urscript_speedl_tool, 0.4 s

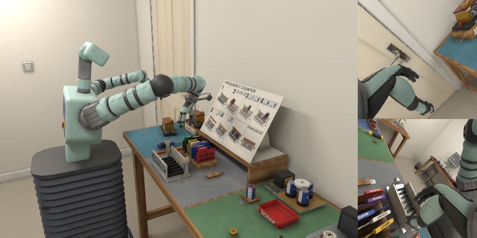R 26 465 1230, 0 100 0, -65 0 -76, 40, tips 13 13 105, 18 66 105, 3 66 105. L -175 512 1889, 0 100 0, -91 0 -41, 66, tips 13 0 104, 18 -78 105, 3 -79 106. Base. Camera 658, -1 33 94, 100 2 0

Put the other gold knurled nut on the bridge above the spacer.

speedl(in_tool([0.001, 0.001, 0.000, 0.00, 0.00, 0.00]), a=5) # right
rq_move(128) # right
set_thumb([0.000, 0.000, 0.000]) # right
set_index([0.000, 0.000, 0.000]) # right
set_middle([0.000, 0.000, 0.000]) # right
speedl(in_tool([0.001, 0.001, -0.001, 0.00, 0.00, 0.00]), a=5) # left
rq_move(47) # left
set_thumb([0.000, 0.000, 0.000]) # left
set_index([0.000, 0.000, 0.000]) # left
set_middle([0.000, 0.000, 0.000]) # left
set_base([-0.079, -0.256, 0.005])
